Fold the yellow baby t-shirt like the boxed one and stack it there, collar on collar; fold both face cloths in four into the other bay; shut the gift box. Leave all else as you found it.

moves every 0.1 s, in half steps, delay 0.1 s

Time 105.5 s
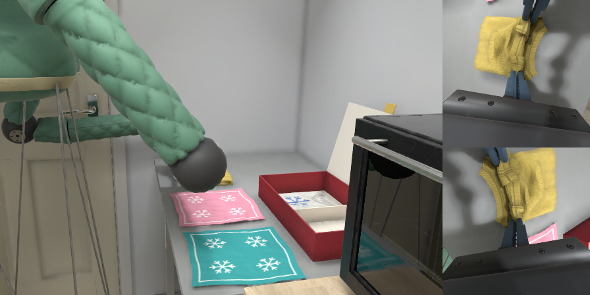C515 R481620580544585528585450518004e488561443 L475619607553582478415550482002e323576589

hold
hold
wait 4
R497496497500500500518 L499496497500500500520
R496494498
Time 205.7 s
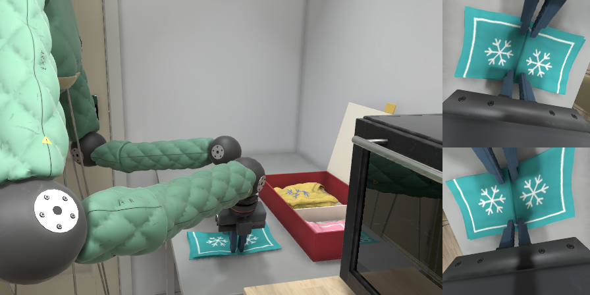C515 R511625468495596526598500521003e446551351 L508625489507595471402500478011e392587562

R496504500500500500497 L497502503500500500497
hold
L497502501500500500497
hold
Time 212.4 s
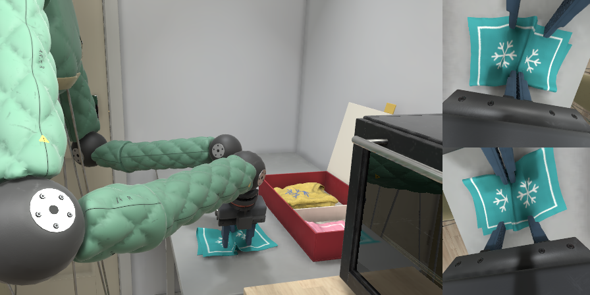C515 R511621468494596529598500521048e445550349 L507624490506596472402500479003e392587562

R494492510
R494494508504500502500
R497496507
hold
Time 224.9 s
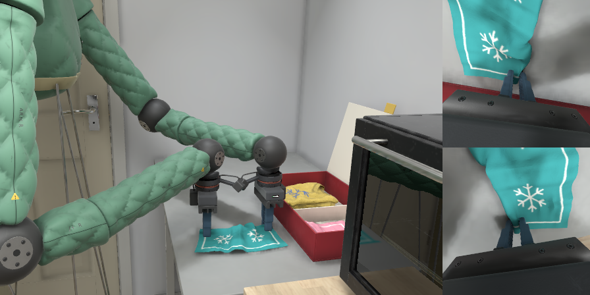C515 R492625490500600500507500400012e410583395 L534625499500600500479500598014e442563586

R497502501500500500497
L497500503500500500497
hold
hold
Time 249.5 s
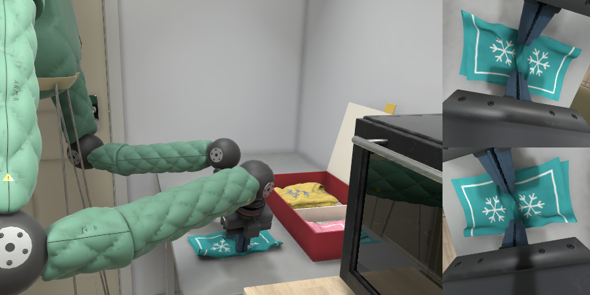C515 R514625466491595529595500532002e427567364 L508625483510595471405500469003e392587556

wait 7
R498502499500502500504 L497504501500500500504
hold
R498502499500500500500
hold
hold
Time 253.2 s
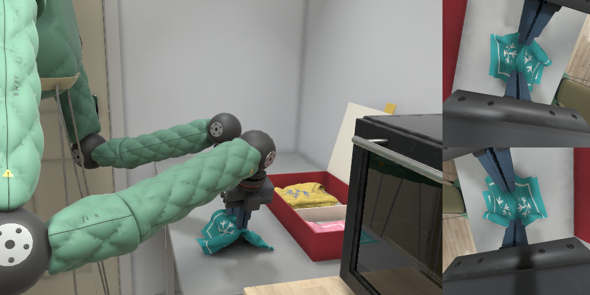C515 R513607466491595530595499530002e430564361 L508607483510595471404501471003e395587556

R498476499500504494500 L499476502500504494500
R498472499502504494500 L499472502500504494500
R498468499502502494500 L500468500503502493500
R500466500501502492500 L502466501503504493500
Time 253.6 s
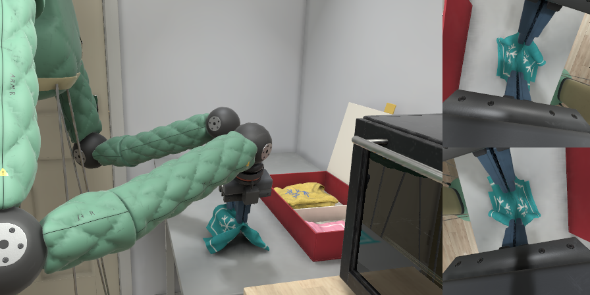C515 R513602466496595531596495528002e429563359 L509602483513595471404505473003e396587557

R500464500501504492500e496500498 L502464501503504493500
R499464502501504492500e494500500 L501464503501504492500
R499462502501504492500e497498497 L501462503501504492500
R502462501501504492500e500496496 L502462501501504492500
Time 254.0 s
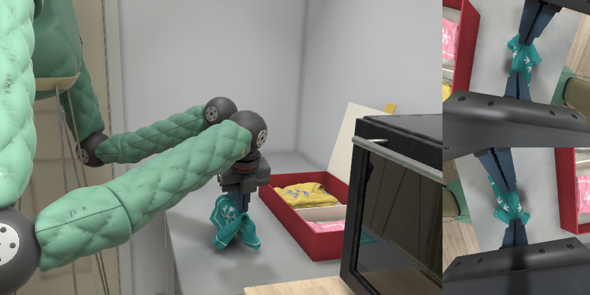C515 R514595466502595532596489525002e427563358 L510595483518594472404511476003e398586559

R502464501503504493500e502498496 L502466501503502493500
R502466501503502493500e502498496 L504466502503502493500
R506468500501502492500 L507466503501502492500
R510468502501502492500 L512466503500502494500
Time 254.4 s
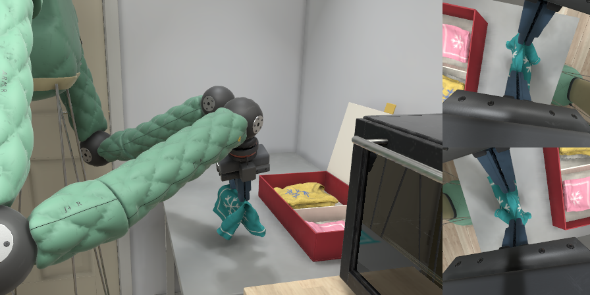C515 R515588466508594534596483523002e427562357 L511588483523594473404517478003e400586560

R516466504500502494500 L516466502500502494500
R520466504500502494500 L520466504503502493500e528492495
R524466504501502492500 L524468506503502493500
R523470503 L524470506500502494500
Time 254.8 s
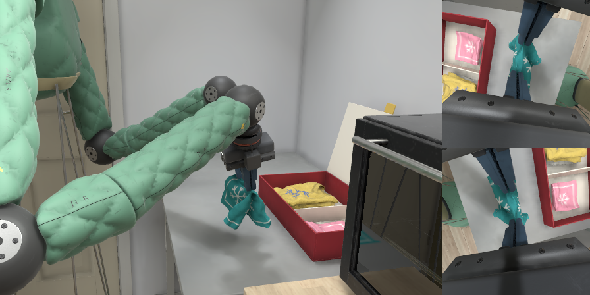C515 R520582467513593534595478521002e430562358 L516581484527593474405522479003e405584560

R520474504502500494500 L519476506500500496500
R516480504 L516480504502500496500
R506488502 L507488503
hold
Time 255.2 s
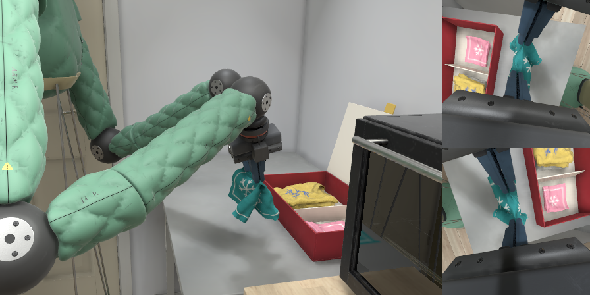C515 R523578467515592535595476521002e433561358 L520578484529592475405524480003e409583560

R497496501
hold
hold
R497498501
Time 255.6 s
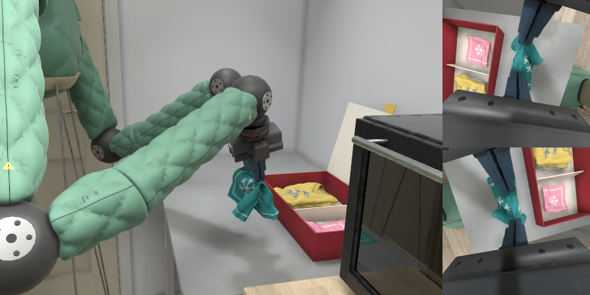C515 R523578467516592535595476521002e434561358 L520578484529592475405524480003e409583560

hold
hold
R499496502499500497500 L499496502
R507492503 L507490503501500498500
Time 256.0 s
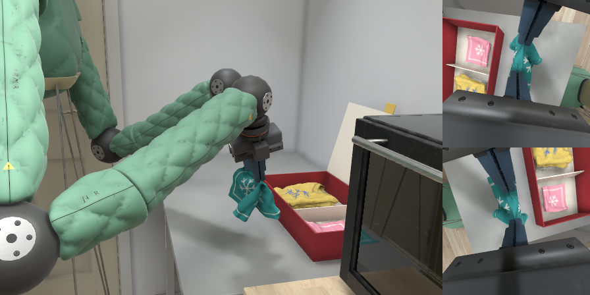C515 R524578467516592535595475521002e434561358 L520578484529592475405524480003e409583560

R520486504500500496500e516506513 L519486506500500496500
R533482505500500494500 L532482507500500494500
R542478509501500492500 L542478509501500492500
R548478509501500492500 L548476509501500492500
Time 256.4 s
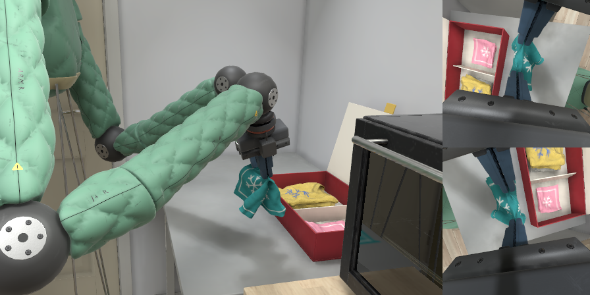C515 R530575468519591536594472521002e438562361 L527575485533591475406528480003e414581561

R553478509501502492500 L553480509501500492500
R553482509503502493500 L553482509502500490500
R552486511504500491500e531506524 L552486511502500490500e537486494
R552492511502500490500e530506526 L552490511501500492500
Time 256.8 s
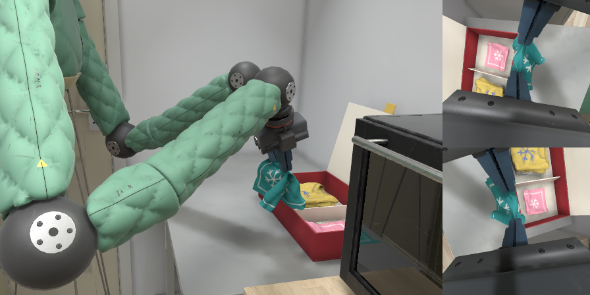C515 R542572470524590537592467520002e445562364 L539572487538589476408534480003e422578561

R554494512499500491500e535504525 L554496512503500493500
R560498512501500492500e539502527 L562496513502500490500
R564498514501500492500e538502529 L564500514501500492500
R568498513502500490500e539502531 L566500514501500492500
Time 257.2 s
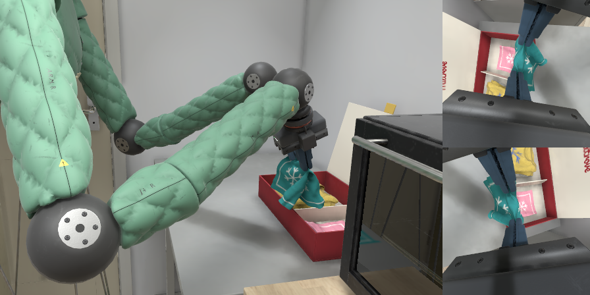C515 R555572472529588538590461520002e452563369 L552572489543588477410539481003e429575561

R570498514502500490500e541500532 L570498514501500492500
R570500514501500492500e542500535 L570500514502500490500
R570500514501500492500 L570500514502500490500
R567502515502500490500 L568502513502500490500
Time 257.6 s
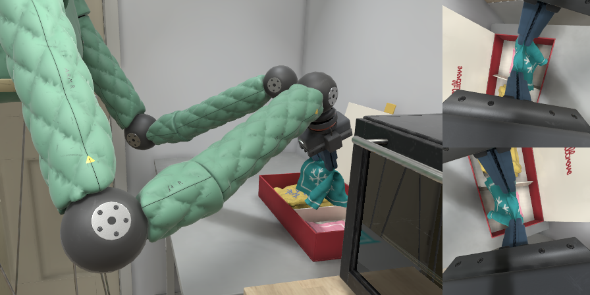C515 R571573475534586539588456520002e460562376 L568573492548585479412545482002e437570561

R567502515502500490500 L568502513501500492500
R564504514502502490500 L564502514501498492500
R562504513502502490500e534502538 L561504515502498490500
R556504512502500490500e530502537 L555504514502500490500
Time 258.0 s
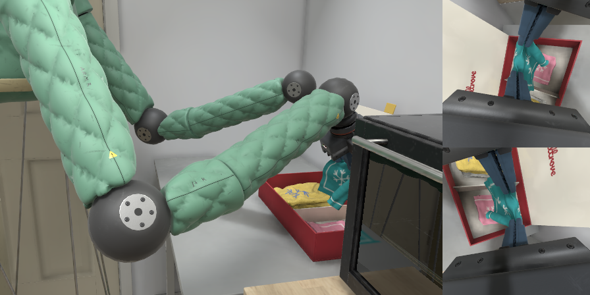C515 R586574478540582540584450519002e467562382 L583574495553582480415550482002e445566561

R547504511501500492500e526500531 L547504511502500490500
R539502510502500490500e522500526 L540502508502500490500
R532504507502500490500 L532504507502500490500
R526510506502500490500 L525510508502500490500
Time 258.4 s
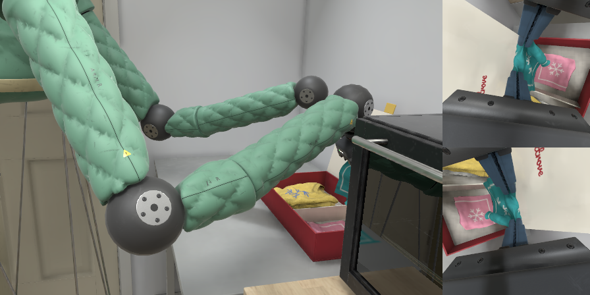C515 R595576480545579541581444518002e470562386 L592576497558579481419556483002e449563561

R521514507502500490500 L518516508502500490500
R517520505503500488500 L517520505500500489500
R517526505503500488500 L517526505501500487500
R516532504503502488500 L516530504503500488500
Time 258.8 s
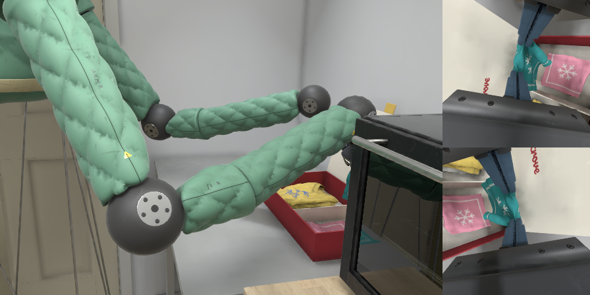C515 R600581481551575543576438517002e469564388 L597581498564575482423562483002e449563561

R513530505503502488500 L513532505503500488500
R511530505502500490500 L511530505503500488500
R512526503502500490500 L509528504502500490500
R507520503501500492500 L506520502500500494500
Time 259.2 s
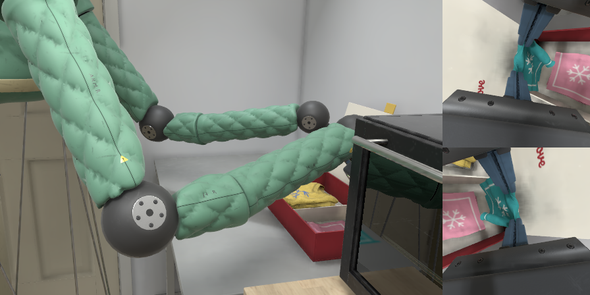C515 R604588482556570544572432516002e467566389 L600588498570570483428568485002e447564561

R501514503500500494500 L503514503500500494500
R499504502
L497498501
hold
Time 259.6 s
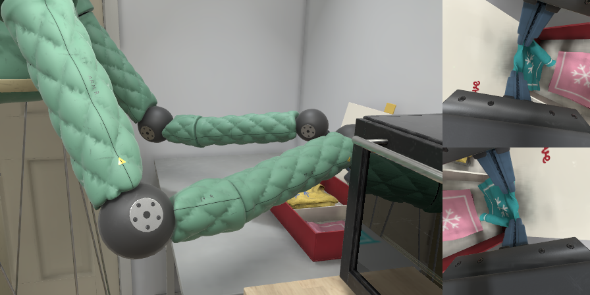C515 R604591482558568544570430516002e466566390 L601591499571568483430570485002e446565561

hold
hold
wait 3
R497502501e505504515 L499502502
R499510502501500498500 L501510503
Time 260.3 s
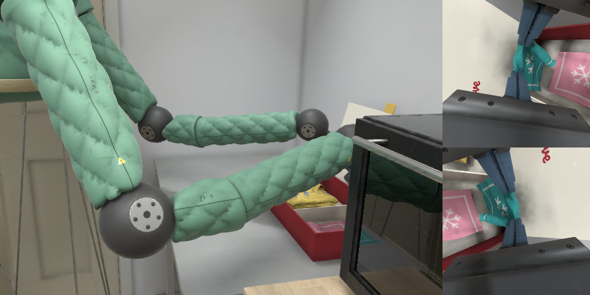C515 R604591482558568544570430516002e465567390 L601591499571568484430570485002e446565561

R501516503 L501514503501500498500
R502518501 L500518500
R500518500501500498500 L500520500501500498500
R500518500 L500518500
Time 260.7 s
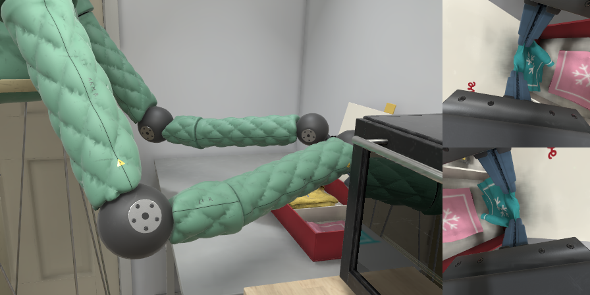C515 R605595482558568545570430515002e465568392 L602595498572568484430570485002e446565560

R500514500 L499514502
R499508502 L499510502
R495504502 L495504502
R489500500 L489500500
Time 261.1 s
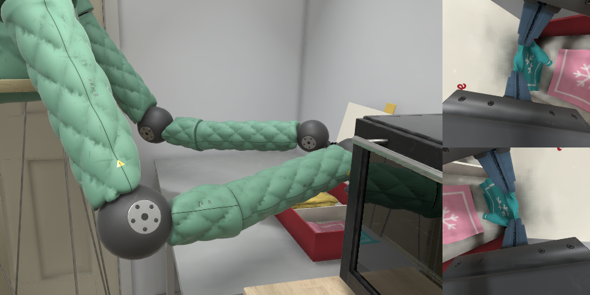C515 R606599482559567545569429515002e464568392 L602599499572567484431571485002e446565560

R483498499499500502500 L483498499499500502500
R477498497498500504500 L477498497498500504500
R474498496498500504500 L474498496498500504500
R472498495498500506500 L472498495498500506500
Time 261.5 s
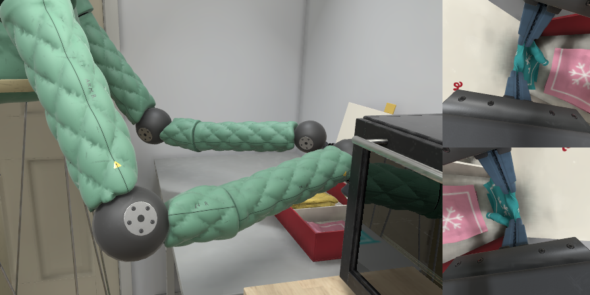C515 R602599481557569544571431516002e462568390 L599599498571569483430569485002e444567560

R471496497500500506500 L471498497500500506500e496502490
R473498497500500506500 L473498497500500506500
R473500497497500507500e498502504 L471498497499500508500
R471500497496500509500 L471500497498500510500
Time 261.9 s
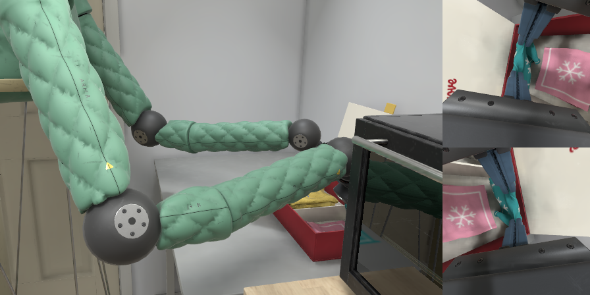C515 R596599480554572544574434516002e460568388 L593599497568572483426566484002e440569560

R468500498498500510500 L468500498498500510500
R467500497497500512500 L468500498497500512500
R467500497497500512500 L467500497497500512500
R471498497497500512500 L471498497497500512500
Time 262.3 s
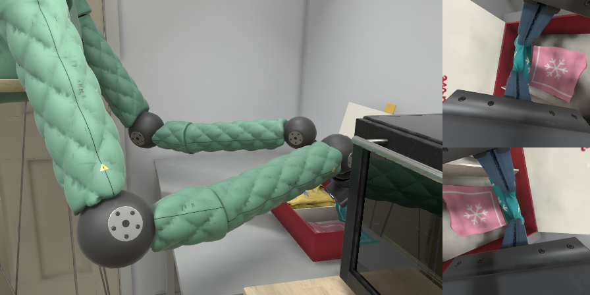C515 R590600479548577542579441518002e458568386 L587600496562577482421559483002e438570560

R475500498498500510500 L475500498498500510500
R479498498499500508500 L478500500497500507500
R487498499 L487500501498500504500
hold
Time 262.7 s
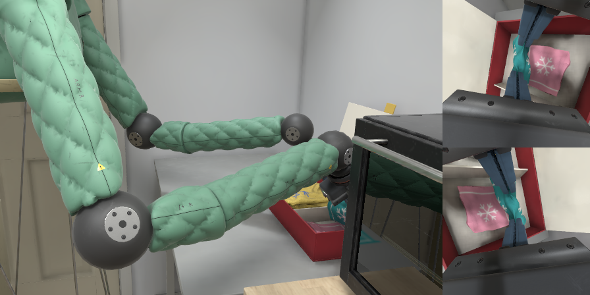C515 R586601478543580541583447518002e458568384 L582601495556580480417554482002e437571561

hold
hold
hold
R493500501498500504500 L493500501498500504500
R487504501497500507500 L487504501499500508500
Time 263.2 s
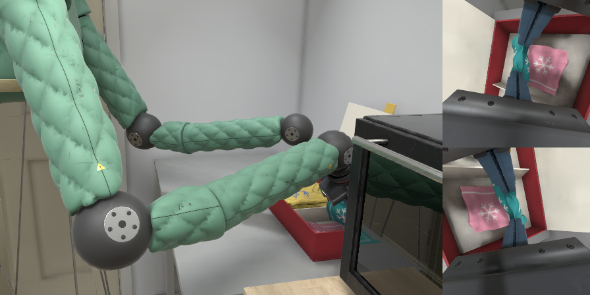C515 R585601478542581541583448518002e458568384 L582601495555581480417553482002e437571560

R481508499497500512500 L481508499497500512500
R479510498496500514500 L479510498496500514500
R477514499496500516500 L477514499496500516500
R475516498497500518500 L475516498497500518500
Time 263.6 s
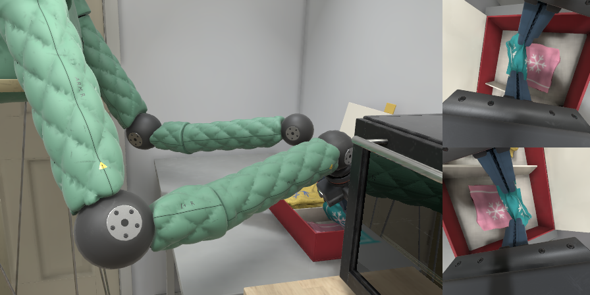C515 R581604478534586539588456519002e459567384 L578604495547585478412544481002e437571560

R473516497497500518500 L475516498497500518500
R475514498495500517500e511502515 L475516498497500518500
R477514499496500516500 L475516498498500516500
R478514500496500516500 L477514499496500516500
